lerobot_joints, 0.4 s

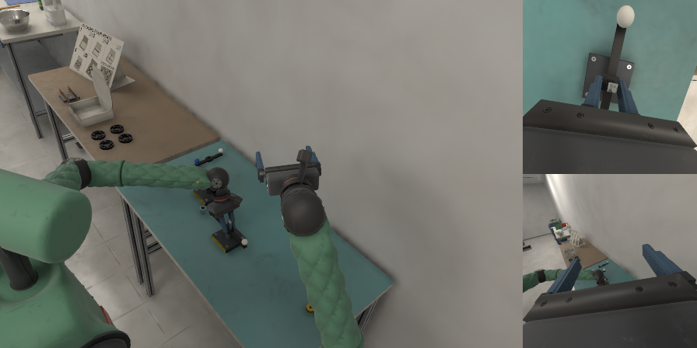R joints 54 26 -14 135 -119 74 13, 637 -74 1547, 60 80 -7, 80 -59 11, 110. L joints 52 51 -63 101 -97 76 -52, 750 233 952, -4 -38 -93, -100 9 0, 27. Torso joints 830. Base. Camera 33 -546 2125, 57 51 -64, 71 -70 7
{"right_j1.pos": 54.1, "right_j2.pos": 25.6, "right_j3.pos": -14.4, "right_j4.pos": 135.2, "right_j5.pos": -118.9, "right_j6.pos": 74.0, "right_j7.pos": 12.9, "right_grip.pos": 100, "left_j1.pos": 51.6, "left_j2.pos": 50.6, "left_j3.pos": -63.0, "left_j4.pos": 101.4, "left_j5.pos": -96.7, "left_j6.pos": 76.1, "left_j7.pos": -52.1, "left_grip.pos": 25, "t1.pos": 829.9, "forward.pos": 0.0, "left.pos": 0.0, "turn_left.pos": 0.0}

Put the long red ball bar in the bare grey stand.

{"right_j1.pos": 54.1, "right_j2.pos": 25.6, "right_j3.pos": -14.4, "right_j4.pos": 135.2, "right_j5.pos": -118.9, "right_j6.pos": 73.9, "right_j7.pos": 12.8, "right_grip.pos": 100, "left_j1.pos": 51.4, "left_j2.pos": 50.5, "left_j3.pos": -63.1, "left_j4.pos": 101.2, "left_j5.pos": -96.6, "left_j6.pos": 75.9, "left_j7.pos": -52.4, "left_grip.pos": 51, "t1.pos": 829.9, "forward.pos": 0.0, "left.pos": 0.0, "turn_left.pos": 0.0}
